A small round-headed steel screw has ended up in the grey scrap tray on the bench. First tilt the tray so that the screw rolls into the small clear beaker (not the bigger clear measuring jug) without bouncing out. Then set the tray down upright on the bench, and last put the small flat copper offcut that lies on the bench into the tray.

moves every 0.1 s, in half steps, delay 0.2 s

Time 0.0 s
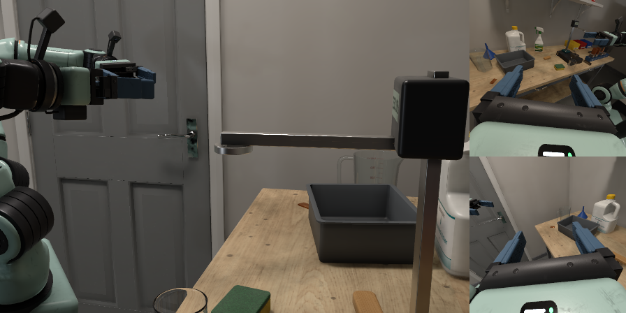C512 R458515432561510579580496440094e364502432 L438516537565519427425503434094e333503546

hold
R513502507498498500500
R534508519496496502495
R563514537490494505500
R589524553487490507497
R606532561481488508500
R616538566477484510497
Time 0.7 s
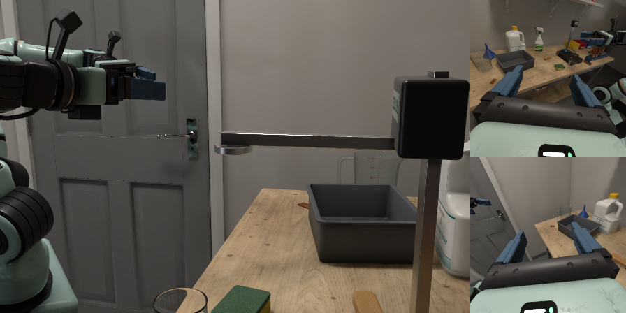C512 R464517435558513580581495442086e367501431 L438516537566519427425503434094e333503546

R618544568473482510500
R620548568471480513497
R620554566469480513500
R618558566467478513496
R616560564467478513500
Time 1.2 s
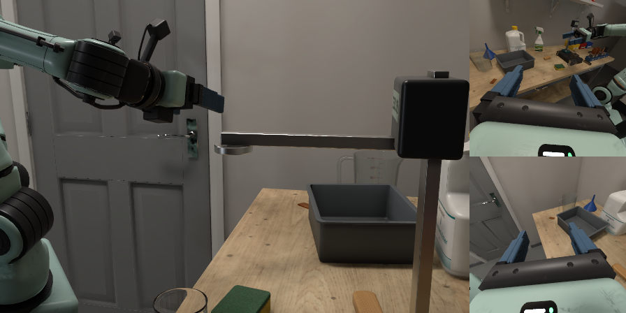C512 R486525449547532582588492453080e387495426 L438516537566519427425503434094e333503546

R616562562467476515497
R614566561465476515500
R614570561465478515496
R611574559467478513500
R609578559467480513496
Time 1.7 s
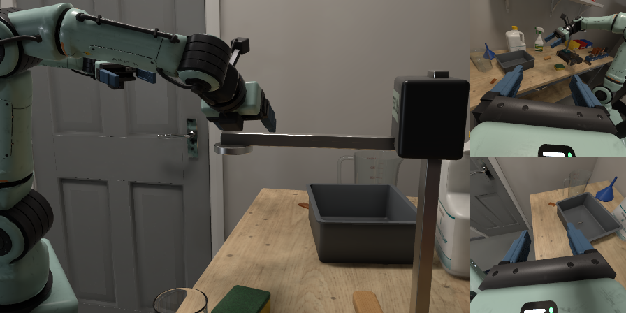C512 R509537461529554579595493470069e415496423 L438516537566519427425503434094e333503546

R607582557469480513500
R603586557471482513495
R597592556473484510500
R589600559477484508496
R573600554480488506500
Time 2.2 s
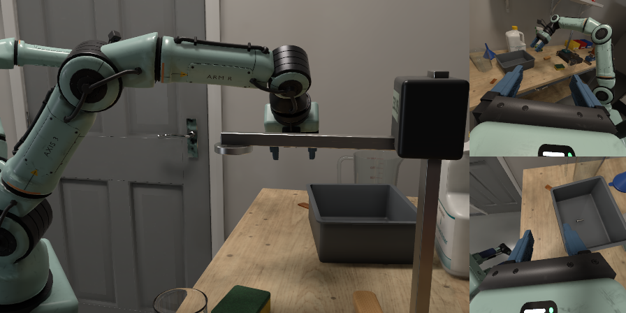C512 R531553473512572568599497486060e446509425 L438516537566519427425503434094e333503546

R554596546486492505500
R533572533492496503500
R516544519
hold
hold
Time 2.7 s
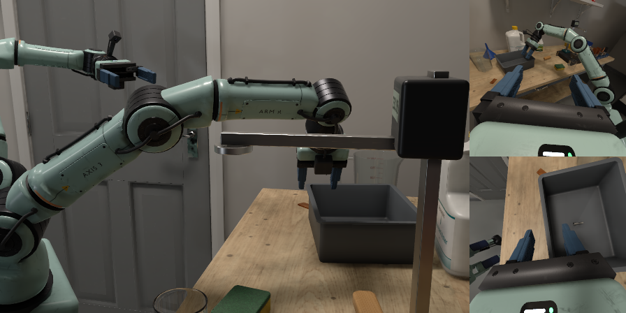C512 R543571482504580560600500493056e466527435 L438516538566519427425503434094e333503546

hold
hold
R498524504
R497550512500500500493
R496574518
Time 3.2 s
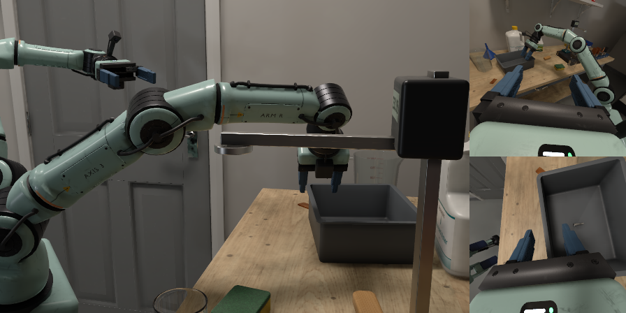C512 R543572483504580560600500493056e467528436 L438516537566519427425503434094e333503546

R498584524500500500492
R498578524
R500566520
R499542512
hold
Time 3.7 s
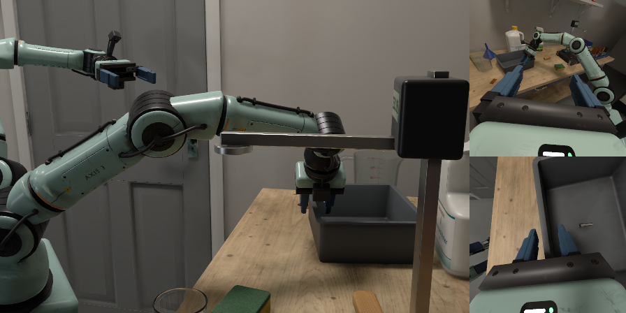C512 R543586487504580560600500493040e468529436 L438516537565519427425503434094e333503546

hold
R500502502500500500460
hold
hold
R500500500
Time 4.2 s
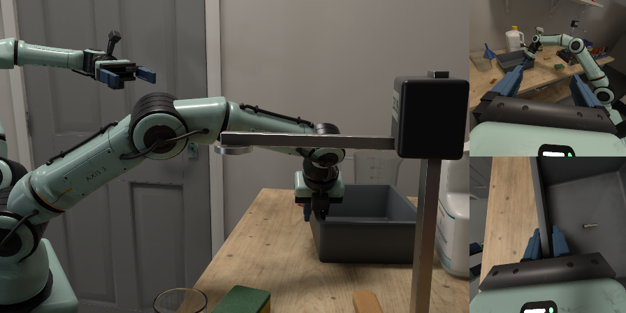C512 R542590488504580560600500493009e468530436 L438516537566519427425503434094e333503546

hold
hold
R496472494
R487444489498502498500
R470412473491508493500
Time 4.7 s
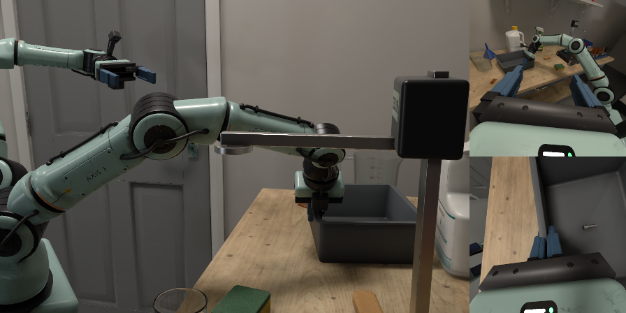C512 R542590488504580560600500493007e468531436 L438516537566519427425503434094e333503546

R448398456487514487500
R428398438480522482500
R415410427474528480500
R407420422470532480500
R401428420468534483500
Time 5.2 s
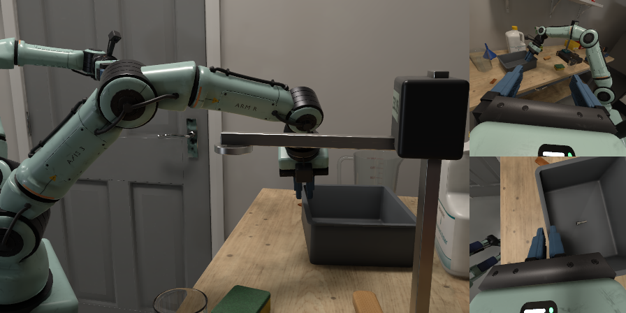C512 R536576482511583555599495487012e457517432 L438516538565519427425503434094e333503546

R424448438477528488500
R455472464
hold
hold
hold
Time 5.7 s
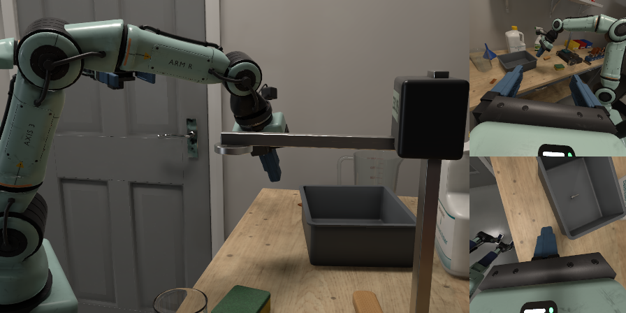C512 R519562469531589535593480470000e431501425 L438516537565519427425503434094e333503546

hold
R519502514504494504540
R541508531511488507540
R560514545517480513529
R569518550523474514512
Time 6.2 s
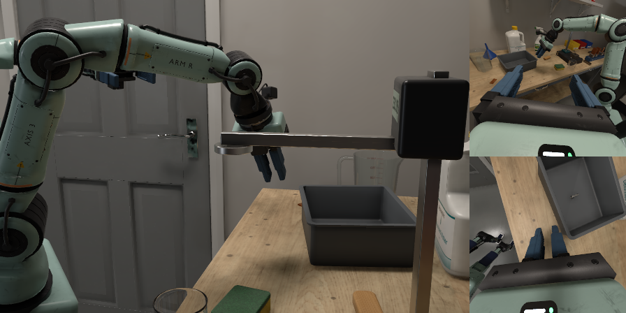C512 R520562469529589536594481470034e431501425 L438516537566519427425503434094e333503546

R569524552525472516500
R565530553527470516504
R554542550525474514500
R542550543519478512500
R527540530513486507500
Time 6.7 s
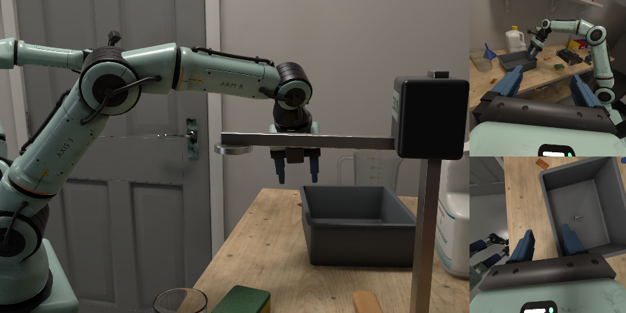C512 R533567479512584553599495486056e451511431 L438516537566519427425503434094e333503546

hold
R504508506
hold
hold
hold
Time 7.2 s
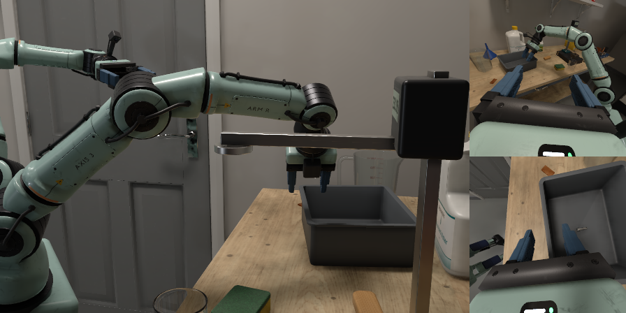C512 R537572484504580559600499494056e462522435 L438516537566519427425503434094e333503546

R501524506
R501548514500502500492
R502572522
R502582526500500502492
R502576524
R502562520500500500500
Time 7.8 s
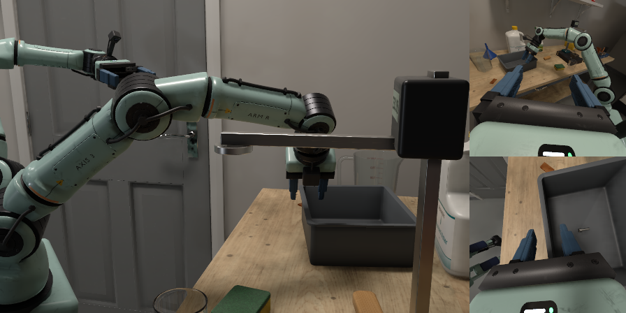C512 R538578486505580559600500493048e462522435 L438516537566519427425503434094e333503546

R501540512
hold
hold
R500502500500500500460
hold
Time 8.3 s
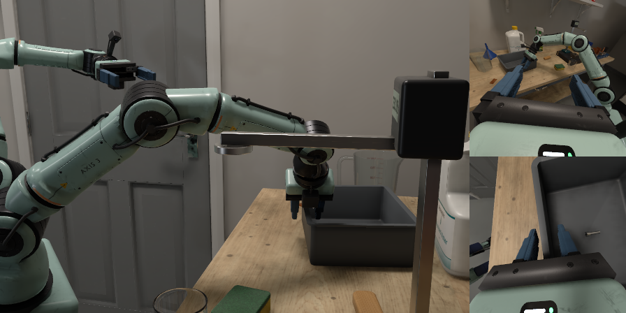C512 R538589489504580559600500493040e465525436 L438516537566519427425503434094e333503546

hold
hold
hold
hold
R496472496
R487444489498502498500
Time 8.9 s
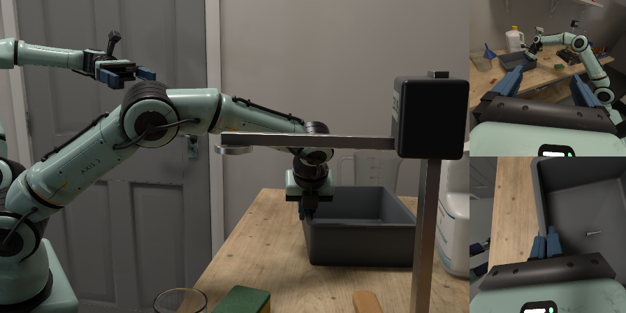C512 R538590490504580559600500493007e465526436 L438516537566519427425503434094e333503546

R472414472491508493500
R452400456485516485500
R433398440478522482500
R420406429474528480500
R413418421472530478500
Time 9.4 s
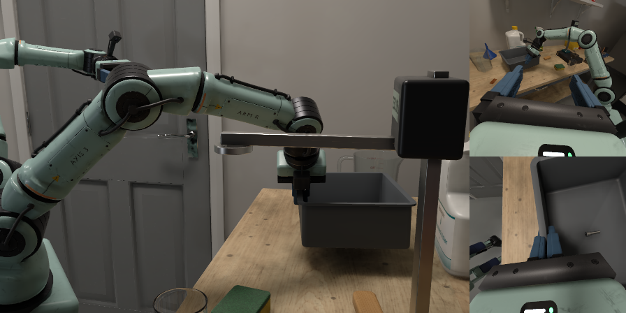C512 R533578485510583555599497487007e458518434 L438516537565519427425503434094e333503546

R411428417470534480500
R406436416468534483500
R404442414469536485500
R402446412469536487500
R400450410469538489500
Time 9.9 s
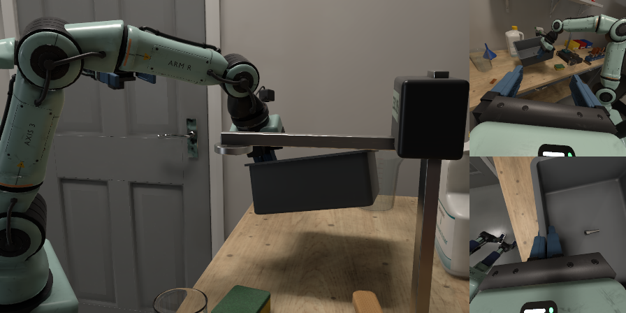C512 R516562469531589532592480468007e431501425 L438516537565519427425503434094e333503546

R400456408467538491500e376486481
R400460406467540493500e381490490
R399464404467540495500
R401466402467540495500
R403470400468540497500
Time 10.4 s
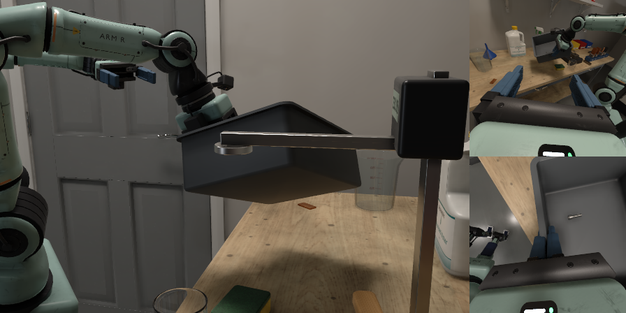C512 R496554451542591504580466450007e405496418 L438516537565519427425503434094e333503546

R405472400466540501500
R405474398466540503500e415506535
R409478397466542505500e417504563
R413482395466540507500e423504583
R415486395467540509500e436504600
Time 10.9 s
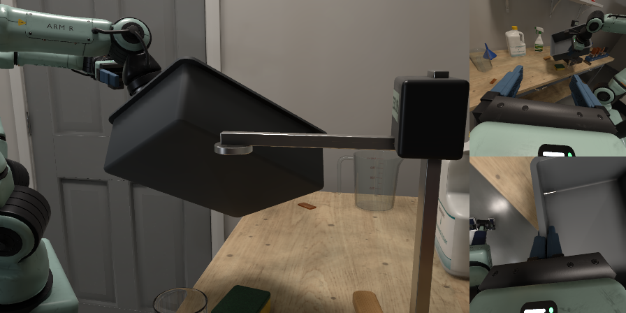C512 R477548431539588473564453439007e385497420 L438516537565519427425503434094e333502546

R421488392465540511500e456504590
R425492392465538511500
R432498389465538513500
R438502389465536515500
R446508390465534519500
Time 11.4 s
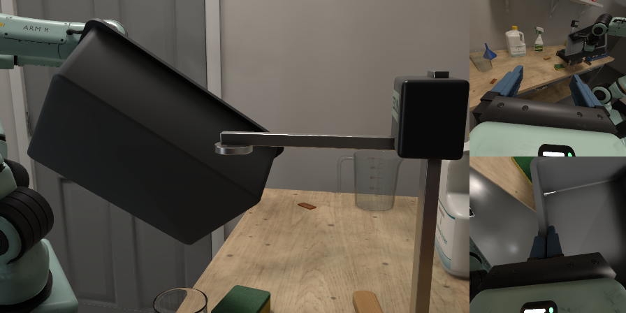C512 R462546411524582448551444435007e373498436 L438516537566519427425503434094e333503546

R457516393464530521500
R469526400462526523500
R484532411462520525500
R498536434466514525500
R508534457472506520500
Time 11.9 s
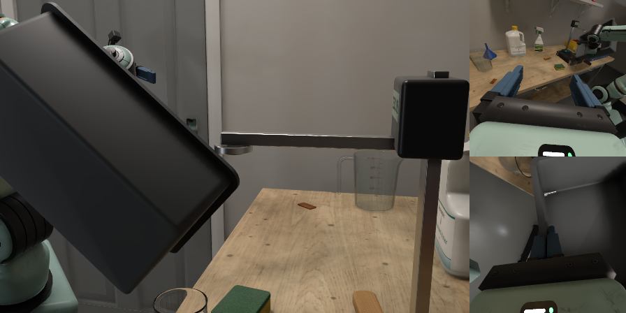C512 R452549390500569427544434438007e379496444 L438516537566519427425503434094e333503546

R510526477481502514500
R507514491489500507500
hold
R500500500
R500498500
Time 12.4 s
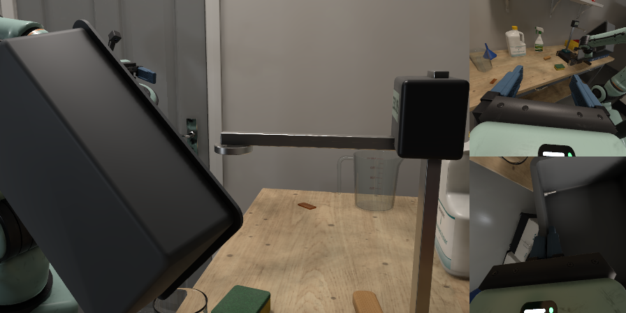C512 R452555380487554417549431448007e392494444 L438516537566519427425503434094e333503546

hold
R500496504492500503500
R503496510485500507500e521498514
R506496518477500514500e540500547
R508496525472500520500e557506583
R510496527470500523500e567514603
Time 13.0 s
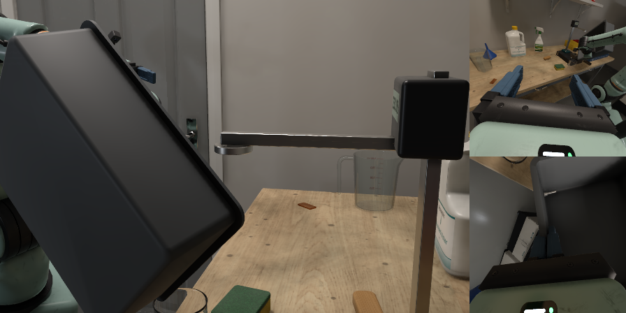C512 R453555381486550414551430451007e394493445 L438516537566519427425503434094e333503546

R512498525472500522500e569522602
R512498521476500520500e562524589
R513500515479500516500e554524574
R511500513481500514500e545524560
R509500511483500512500e538522551
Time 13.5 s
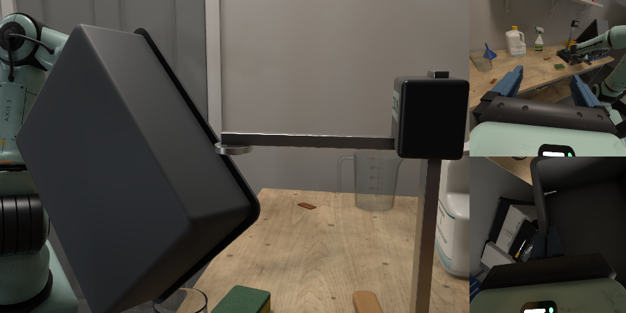C512 R455554386480531407561430464007e406496462 L438516537566519427425503434094e333503546

R507498509485500509500e532522543
R507498509487500509500e528522540
R507498509487500509500e527522538
R507498509487500509500e527524538
R507498509487500509500e527524538
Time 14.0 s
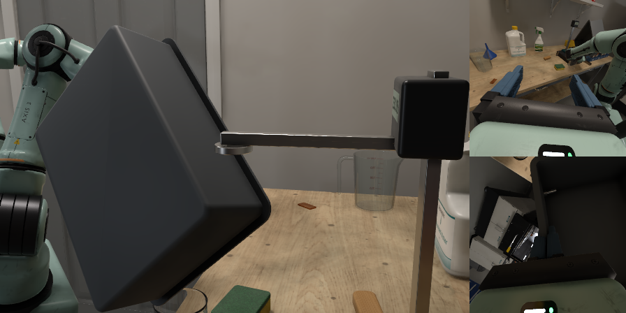C512 R456554388478520404567432471007e414500472 L438516537566519427425503434094e333503546

R507498509487500509500e527524536
R509498509487500509500e527526536
R509500509487500507500e525526534
R509500509487500507500e525528534
R507500509487500507500e525528532
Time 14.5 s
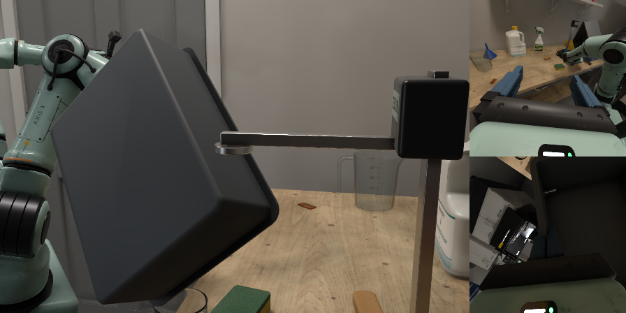C512 R458554390477511403571434476007e419505479 L438516537566519427425503434094e333503546

R507500509487500509500e523528532
R507500509487500509500e523530532
R505500508491500507500e518526527
R503500506
hold
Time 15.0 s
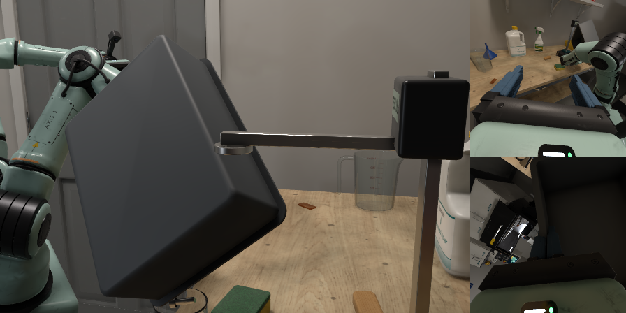C512 R460554392477500403576437482007e424510485 L438516537566519427425503434094e333503546

R500500502498500500500
hold
R500498500
R504494502500500498500
R521480508507496493500
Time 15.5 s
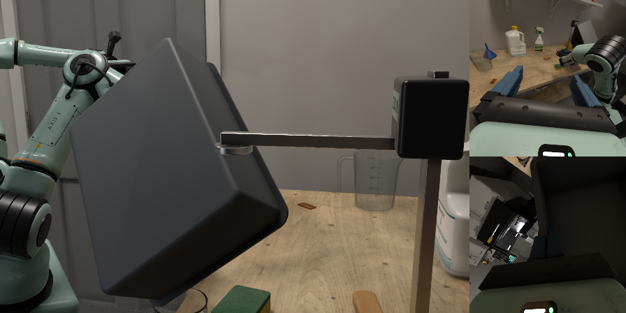C512 R460555392477498403577438483007e425512487 L438516537566519427425503434094e333503546

R544464516515492487500
R564450525524484480500
R575446530528480476500
R577448532532474475500
R577456534534472477500
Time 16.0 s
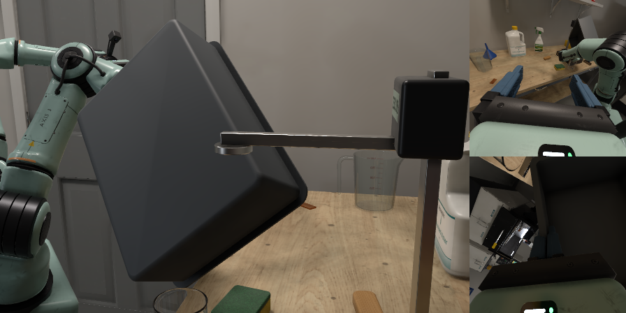C512 R467549395482509402573435480007e421509484 L438516537565519427425503434094e333503546

R577464536536472477500
R577474538536474479500
R576482542538474479500
R574488546538474481500
R573496550539472483500
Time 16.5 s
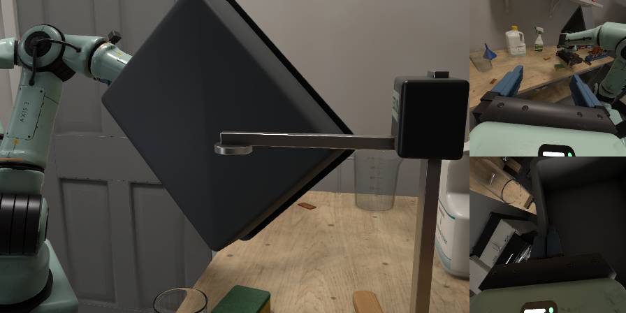C512 R482542402503536407567430475007e411501474 L438516537565519427425503434094e333502546

R571502554539472485500
R569508558539472487500
R568514562539472489500
R566518567539470491500
R566522571539470491500
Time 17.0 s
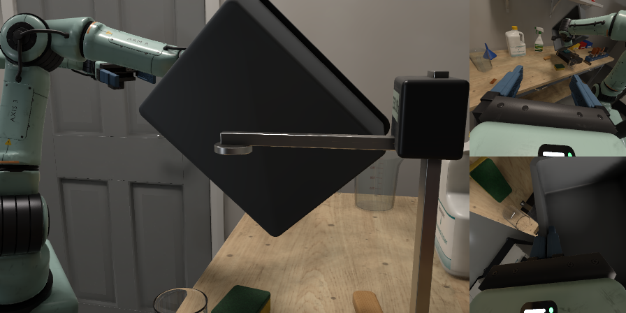C512 R496542412524559423565432467007e408496462 L438516537565519427425503434094e333503546

R564526573540470493500
R563528577540470495500
R561532581540468497500
R560534585540468499500
R560536587540468499500
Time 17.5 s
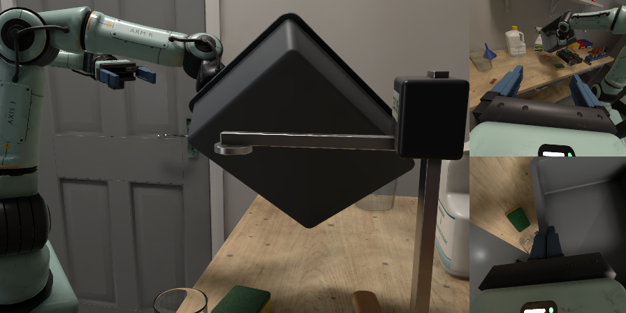C512 R509548427540577450570439463007e411494450 L438516537566519427425503434094e333503546

R558538589538468501500
R558540591538468503500
R556542592539468505500
R554544594539468507500
R552546594539468509500
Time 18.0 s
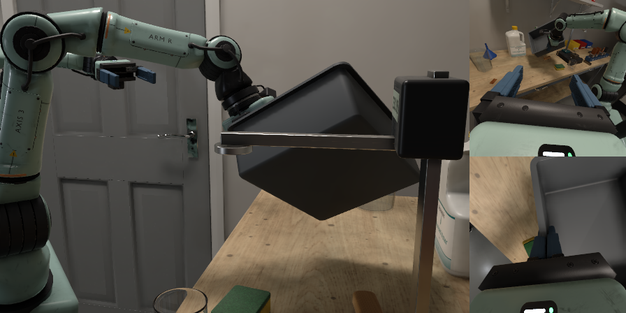C512 R521556444546587483580451464007e421496436 L438516537566519427425503434094e333503546

R552548592539470511500
R550550590539470513500
R548552588537470515500
R543556585537470515500
R539560579536470517500
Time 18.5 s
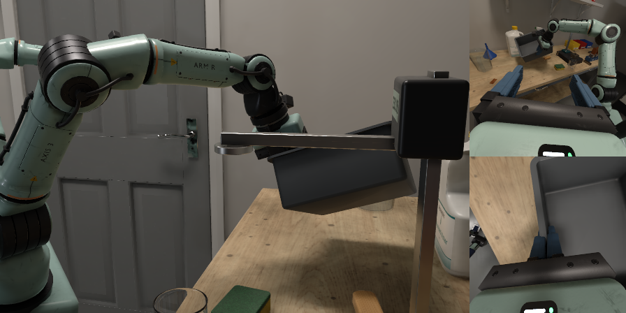C512 R531565463538591517590468471007e441508417 L438516537566519427425503434094e333503546

R536562571536472519500
R531566562536474521500
R529568552536476523500
R521568536532480521500
R516564523526484518500
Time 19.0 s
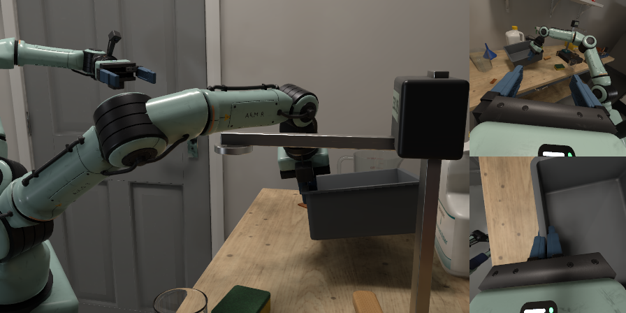C512 R539578478518587546598488485007e461529413 L438516537566519427425503434094e333503546

R509552509517490511500
R504538502
R502522500
hold
hold
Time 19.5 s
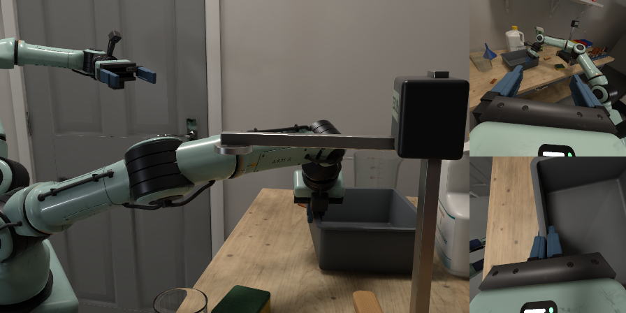C512 R541589481504581559600500493007e471544415 L438516537566519427425503434094e333503546

hold
hold
R500500500500500500540
R500500500500500500540
R500500500500500500540
R500500500500500500510
